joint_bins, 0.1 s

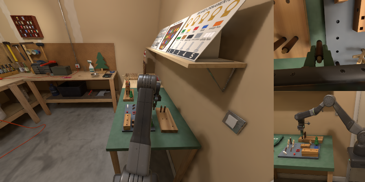R joints 12 54 54 0 71 -11, 683 -195 111, 1 0 -100, 1 100 0, 15. Torso joints 483. Base. Camera -76 -3 693, 88 -2 -47, -2 -100 0

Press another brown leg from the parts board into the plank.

134 124 135 128 126 122 0 128 128 128 128
